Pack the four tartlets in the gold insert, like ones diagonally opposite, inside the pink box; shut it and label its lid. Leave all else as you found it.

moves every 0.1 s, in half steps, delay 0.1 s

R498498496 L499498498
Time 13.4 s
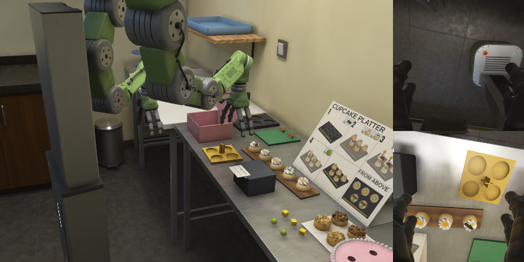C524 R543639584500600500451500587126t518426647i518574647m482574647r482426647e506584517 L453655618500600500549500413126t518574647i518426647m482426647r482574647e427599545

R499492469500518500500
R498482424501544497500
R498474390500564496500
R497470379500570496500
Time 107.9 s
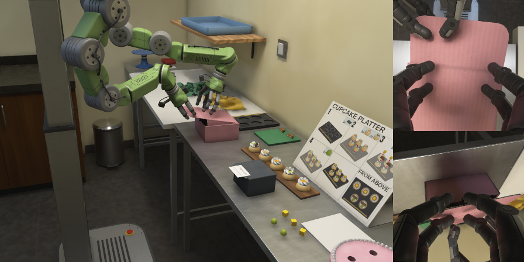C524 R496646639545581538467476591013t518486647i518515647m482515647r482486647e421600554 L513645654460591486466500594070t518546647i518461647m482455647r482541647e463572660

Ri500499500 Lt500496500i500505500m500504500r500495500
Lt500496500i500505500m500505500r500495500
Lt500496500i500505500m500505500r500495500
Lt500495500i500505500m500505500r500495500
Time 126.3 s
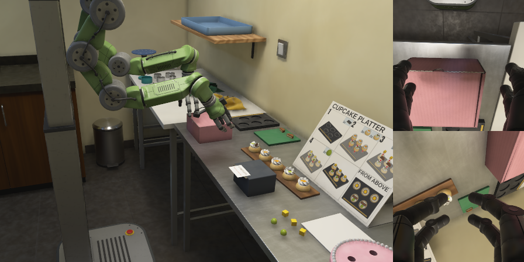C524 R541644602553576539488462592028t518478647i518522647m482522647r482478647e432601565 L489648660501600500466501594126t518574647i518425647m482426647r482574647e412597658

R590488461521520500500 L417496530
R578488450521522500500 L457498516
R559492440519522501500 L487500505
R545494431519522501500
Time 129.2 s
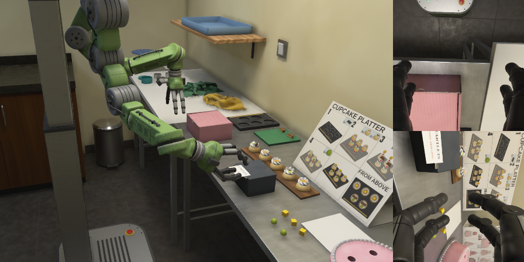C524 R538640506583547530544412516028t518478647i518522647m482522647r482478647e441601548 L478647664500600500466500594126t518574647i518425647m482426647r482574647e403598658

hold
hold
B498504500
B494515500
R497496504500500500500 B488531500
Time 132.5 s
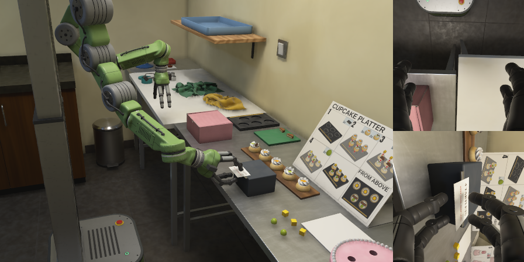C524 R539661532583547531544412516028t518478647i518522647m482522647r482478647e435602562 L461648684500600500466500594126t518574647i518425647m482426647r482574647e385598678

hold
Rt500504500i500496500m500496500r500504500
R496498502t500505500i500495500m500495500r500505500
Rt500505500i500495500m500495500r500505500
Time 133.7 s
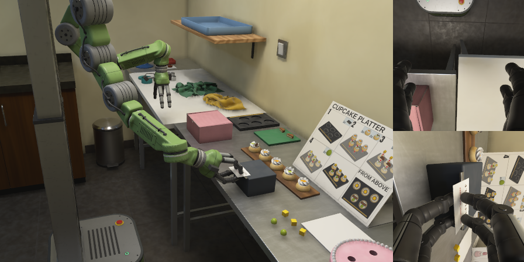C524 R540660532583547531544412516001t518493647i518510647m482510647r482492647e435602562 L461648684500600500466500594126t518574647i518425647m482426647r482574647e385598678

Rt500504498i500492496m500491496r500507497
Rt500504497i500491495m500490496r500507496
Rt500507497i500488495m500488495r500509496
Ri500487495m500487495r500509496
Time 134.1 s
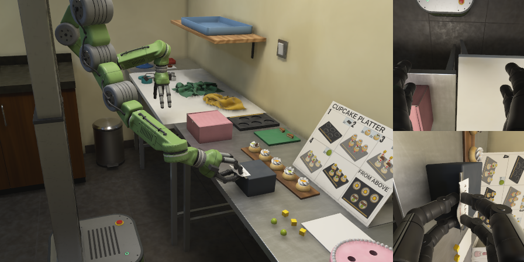C524 R540660532583547531544412516000t518494646i518508647m482508647r482495645e435602562 L461648684500600500466500594126t518574647i518425647m482426647r482574647e385598678

R493498499t500508496i500486494m500486494r500510495
R487496498t500509496i500485493m500485493r500511495
R479492495t500510495i500484492m500484492r500512494
R473490492t500511495i500483492m500483492r500514493
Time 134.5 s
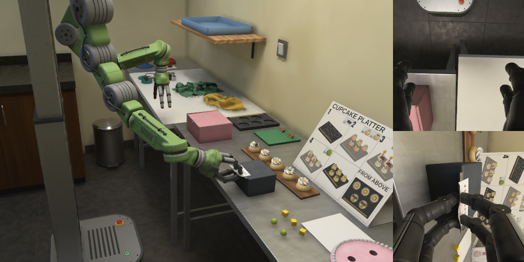C524 R539660532583547531544412516000t518495646i518507647m482507647r482495646e435602562 L461648684500600500466500594126t518574647i518425647m482426647r482574647e385598678

R466484491
R459476487
R462464488t500510495
R473454492
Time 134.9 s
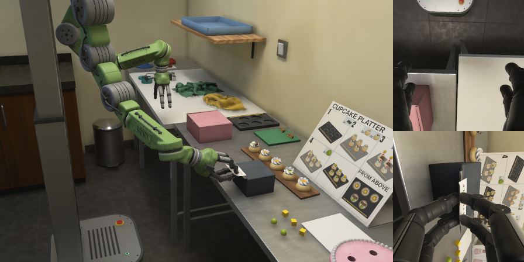C524 R533657530583547530544412516000t518496646i518507647m482507647r482496646e430602564 L461647684500600500466500594126t518574647i518425647m482426647r482574647e385598678

R483444498
R491442509
R497448529
R508462562498500501500
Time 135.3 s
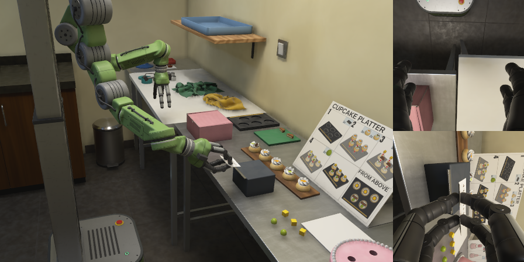C524 R530645531583548530545412516000t518496646i518507647m482507647r482496646e426602568 L461648684500600500466500594126t518574647i518425647m482426647r482574647e385598678

R518476590499500503500
R526486609499500503500
R528490614499498503500
R528494617499498503500
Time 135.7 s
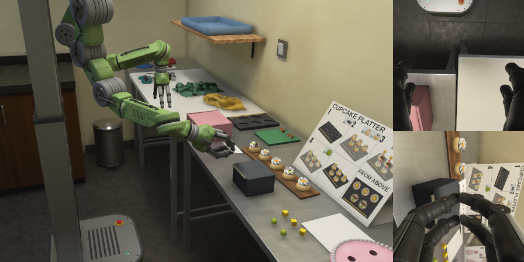C524 R535642549582550529547413517000t518496646i518507647m482507647r482496646e422602577 L461648684500600500466500594126t518574647i518425647m482426647r482574647e385598678

R527494615499500503500
R521494613499500503500
R516494611499500503500
R507494612499500503500
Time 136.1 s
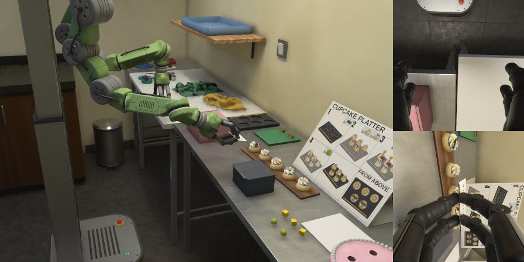C524 R541641575580553529550415518000t518496646i518507647m482507647r482496646e418602582 L461648684500600500466500594126t518574647i518425647m482426647r482574647e385598678

R501496613499500503500
R494494612499498503500
R487496613500498504500
R481496610500500504500
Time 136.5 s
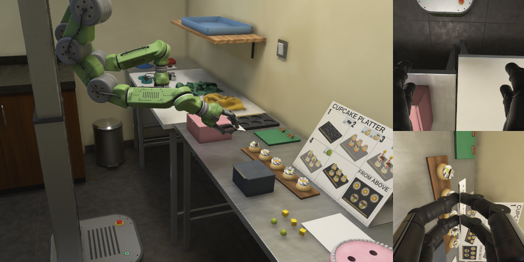C524 R540641595579555528552416519000t518496646i518507647m482507647r482496646e414601584 L461648684500600500466500594126t518574647i518425647m482426647r482574647e385598678

R473496607497500504500
R464496607499500503500
R458496608499498503500
R453498608500498504500
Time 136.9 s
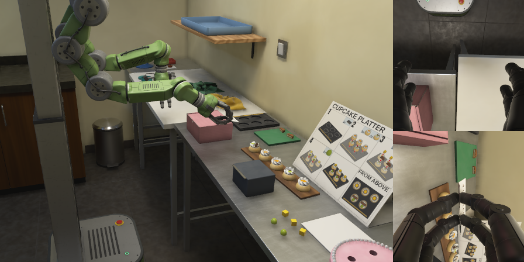C524 R534640620577558527554418519000t518496646i518507647m482507647r482496646e411599584 L461648684500600500466500594126t518574647i518425647m482426647r482574647e385598678

R451498608500500504500
R450500606500500504500
R450498606500500504500
R448498607500500504500
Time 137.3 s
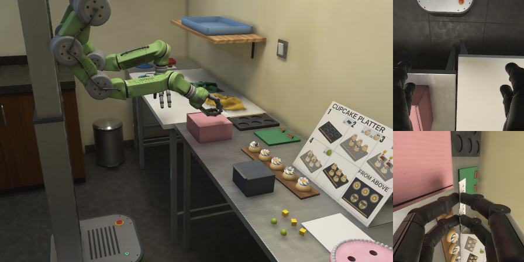C524 R524640642575560527557420520000t518496646i518507647m482507647r482496646e412598584 L461648684500600500466500594126t518574647i518425647m482426647r482574647e385598678

R453498595
R471498556499498503500
hold
L497498499
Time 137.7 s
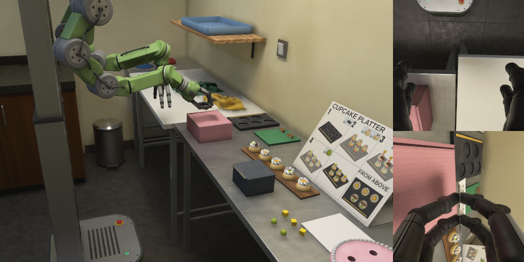C524 R518640655575561526558421521000t518496646i518507647m482507647r482496646e414598587 L461648684500600500466500594126t518574647i518425647m482426647r482574647e385598678

hold
hold
hold
R499500498
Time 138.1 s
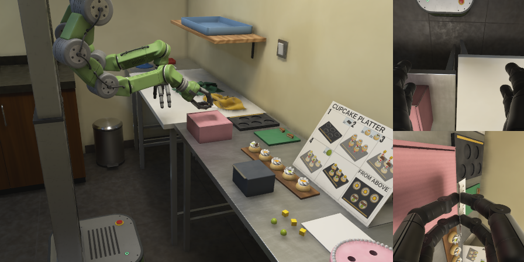C524 R518640655574562527558421521000t518496646i518507647m482507647r482496646e414598587 L461648684500600500466500594126t518574647i518425647m482426647r482574647e385598678

hold
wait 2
R496520497499500503500
R495540498498500505500
R494550497496500509500
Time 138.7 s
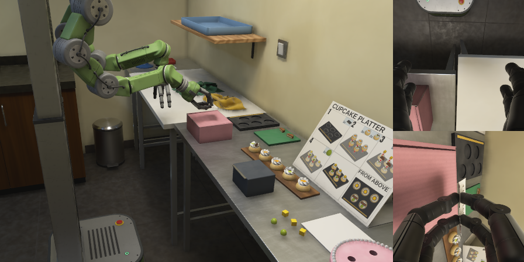C524 R517645655573563526560423521000t518496646i518507647m482507647r482496646e414599587 L461648684500600500466500594126t518574647i518425647m482426647r482574647e385598678

R495544498497500511500
R495538498496500514500
R496530497494500519500t500507496i500487494m500487494r500510495
R502514499490500528500t500502499i500496498m500495498r500504499
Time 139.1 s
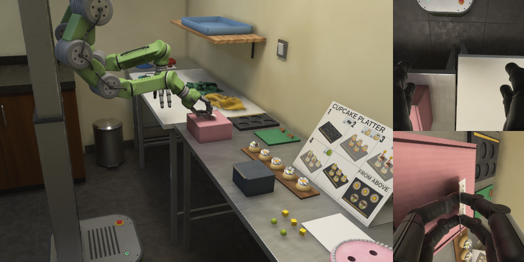C524 R517652655568569524565428523000t518496646i518507647m482507647r482496646e417599589 L461648684500600500466500594126t518574647i518425647m482426647r482574647e385598678

R505504502487500536500t500499500i500501500m500501500r500499500
R509498504484500542500t500499500r500499500
R509498504484500547500t500498500i500502500m500502500r500498500
R512494505484500547500t500498500i500503500m500502500r500498500
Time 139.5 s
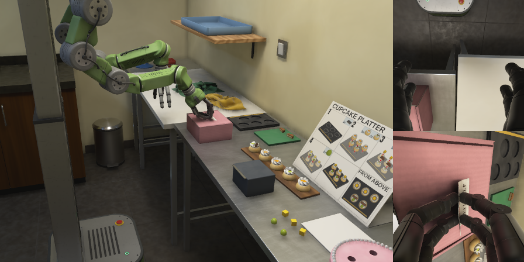C524 R518655655544588516583453530000t518494646i518508647m482509647r482494646e429594598 L461648684500600500466500594126t518574647i518425647m482426647r482574647e385598678

R512496505482500548500t500493500i500506500m500506500r500494500
R511498503482500548500t500491500r500491500
R508500503484500547500t500491500r500490500
R505502502483500545500t500494500r500492501
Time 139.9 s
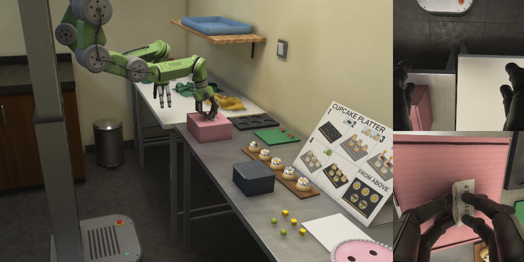C524 R519655655517598506593482533011t518486646i518514647m482513647r482487646e448583609 L461648684500600500466500594126t518574647i518425647m482426647r482574647e385598678

R504504500484500542500r500494501
R504506500487500539500i500498499m500498499r500498500
R499512498488500533500t500505498i500494498m500493497r500508497
R496514497493500522500t500511497i500489497m500488496r500516495
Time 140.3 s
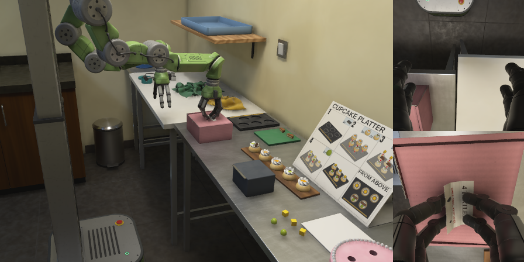C524 R520656656486599495593515533012t518482646i518511645m482511645r482483646e467570619 L461648684500600500466500594126t518574647i518425647m482426647r482574647e385598678

R494514497t500509497m500492497r500513495e514516506 Le503498501
R496512497t500501500i500500501m500500501r500501500
Rt500497501i500503501m500505502r500496501
hold
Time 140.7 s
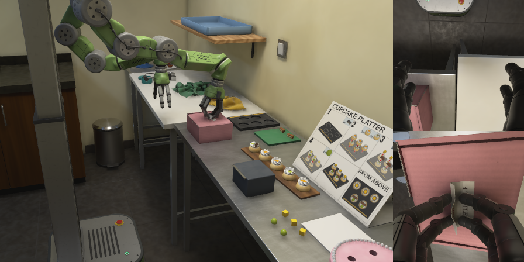C524 R520656656482598494592519533007t518485646i518508644m482506643r482485645e469571620 L460647684500600500466500594126t518574647i518425647m482426647r482574647e385598678

R496512497
hold
Ri500505502m500507503
Ri500506503m500508503
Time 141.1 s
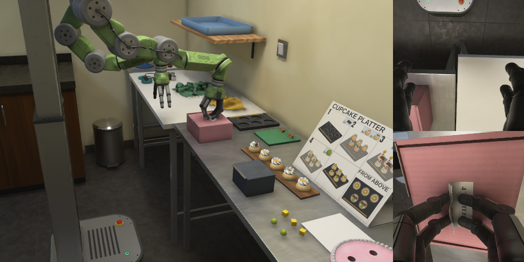C524 R520656656482598494592519533009t518482647i518507643m482506643r482482646e469571620 L461648684500600500466500594126t518574647i518425647m482426647r482574647e385598678

Rt500498499i500509503m500511504r500497500
R494510497t500497499i500511503m500513504r500496500
R491510496i500512503m500513504e491518496 Le503498501
R488508495t500494500i500516504m500517504r500494500
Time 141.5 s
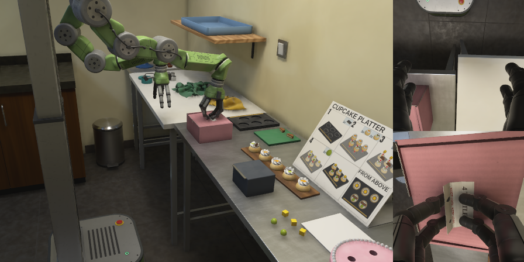C524 R520656656482598494592519533013t518480646i518509643m482510643r482480646e469572620 L461648684500600500466500594126t518574647i518425647m482426647r482574647e385597678

R486508494501500497500i500516504m500517504
R486508494t500491501i500524505m500525505r500489501
R483506493501500497500t500492501i500526505m500527505r500488501
R485506492i500531504m500531504r500482501
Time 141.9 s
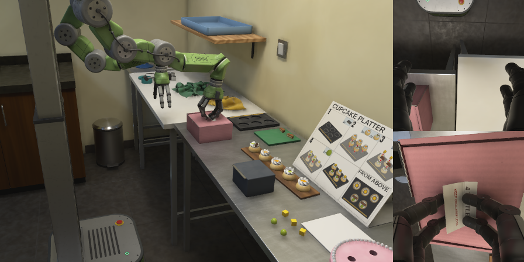C524 R518655655484599494593517534031t518472646i518519644m482519644r482477646e465575618 L461648684500600500466500594126t518574647i518425647m482426647r482574647e385597678

R485510492i500528503m500528503r500490501
R491512496501502497500t500499500i500527502m500527502r500498500
R494514497m500523501r500503500
Ri500519501m500519501
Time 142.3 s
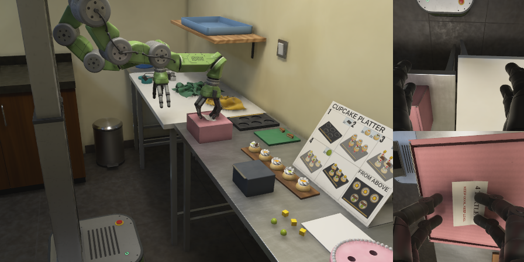C524 R516654654486599495593515533047t518471646i518534646m482535646r482467646e461577617 L460647684500600500466500594126t518574647i518425647m482426647r482574647e385597678

Ri500515501m500515502
Ri500513502m500512502
Ri500511502m500511502
Ri500509502m500509503
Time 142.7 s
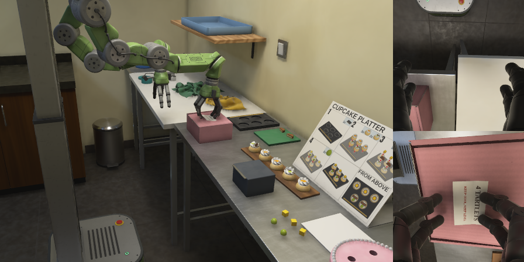C524 R516654654487599495593514533051t518470646i518537646m482537646r482470646e461577616 L460647684500600500466500594126t518574647i518425647m482426647r482574647e385597678

Ri500508502m500508503
Ri500507502m500507503
R495510496i500506502m500506502
R493496495i500505502m500506502
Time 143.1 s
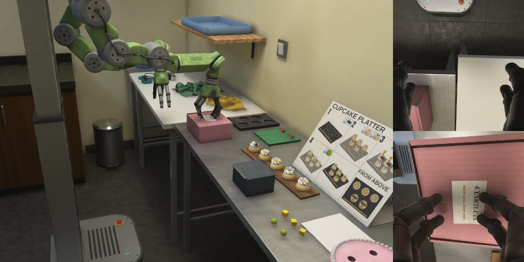C524 R516654655487599495593514533050t518470646i518536647m482535647r482470646e461577616 L460647684500600500466500594126t518574647i518425647m482426647r482574647e385597678

R486492494498500505500i500503501m500504501
R477494492498502505500i500499501m500501501
R476504492i500493499m500496500
R484518495i500491498m500493499
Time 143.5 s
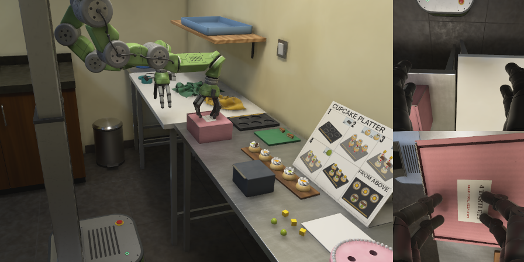C524 R513653653484599495593517533051t518470646i518538649m482539649r482470646e459577615 L461648684500600500466500594126t518574647i518425647m482426647r482574647e385597678

R491522496m500491498
R494520497i500496499m500491498
R493510495m500492499
R491494496m500495500
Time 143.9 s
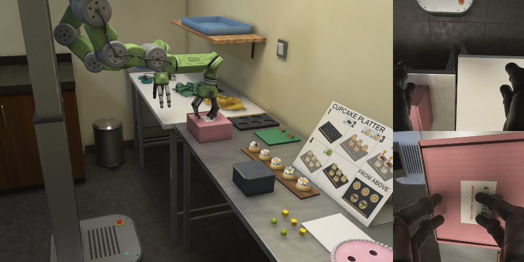C524 R513654653485599495593516532044t518470646i518531646m482531646r482470646e459578615 L460647684500600500466500594126t518574647i518425647m482426647r482574647e385597678

R485488492
R477488492i500499500m500501500e484508491 Le500498500
R477502490e485514492
R484518495
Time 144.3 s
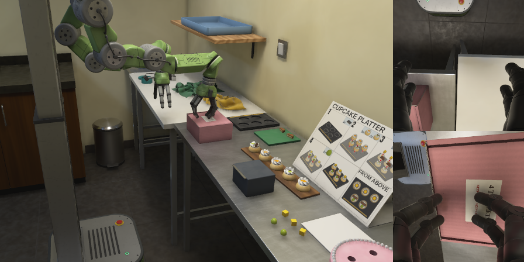C524 R510653652484599495593517532044t518470646i518530647m482528646r482470646e455580613 L461648684500600500466500594126t518574647i518425647m482426647r482574647e384597678

R495522498
hold
Ri500502501m500502501
Rm500503501
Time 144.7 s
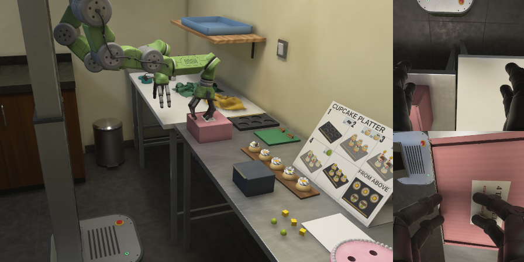C524 R509655652485599495593516532041t518470646i518527645m482527645r482470646e455580613 L461647684500600500466500594126t518574647i518425647m482426647r482574647e385597678

R495510498i500504502m500505502
Ri500505502
Ri500506502m500506502
R495494498i500506502m500507502
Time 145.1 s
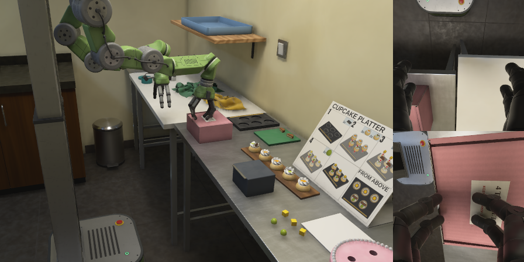C524 R509655652485599495593516532041t518470646i518527646m482527646r482470646e455580613 L461647684500600500466500594126t518574647i518425647m482426647r482574647e385597678

R495472498t500499500i500507502m500508502
R495452487500500500500t500494500i500512501m500513501r500494500
R494444467503500496500t500488500i500511499m500511499r500489500
R488452439504500491500t500484500i500513499m500512499r500484500
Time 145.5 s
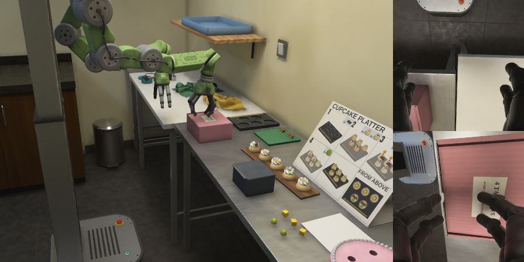C524 R508647649486599495593515533058t518464646i518539647m482539647r482465647e452578610 L461648684500600500466500594126t518574647i518425647m482426647r482574647e385597678

R482458415505500484500t500488500m500509499r500487500e438522438
R478464399506498481500e425528431
R479466391506498481500e424524434
R481468392506500481500m500501500e424518438
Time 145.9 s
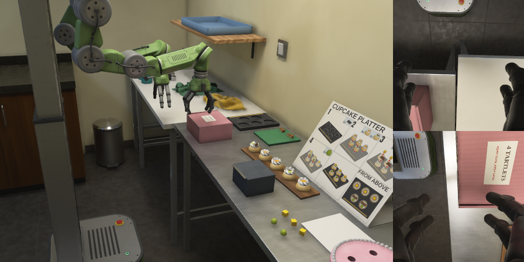C524 R505639631498600500594501534078t518453646i518547646m482548646r482452647e437583597 L461647684500600500466500594126t518574647i518425647m482426647r482574647e385597678

R482470394506500481500i500501500e426518446 Le502498499
R485476420504500486500
R492488459499500494500
hold
